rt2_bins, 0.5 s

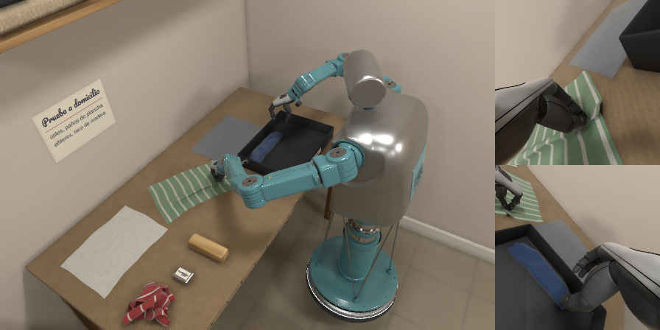R 504 -118 983, 0 0 -100, 99 17 0, 47, tips 15 16 124, 21 77 125, 4 78 125. L 632 227 815, 9 -2 -100, -96 26 -9, 0, tips 13 -42 124, 19 -50 125, 5 -48 124. Base. Camera -192 1134 2006, 43 -60 -68, -84 -54 -6

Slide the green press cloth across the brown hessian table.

0 128 128 128 128 128 128 132 128 128 128 128 128 128 128 128 128 87 136 128 127 128 87 255 128 128 128 128 128 128 128 128 128 128 128 128
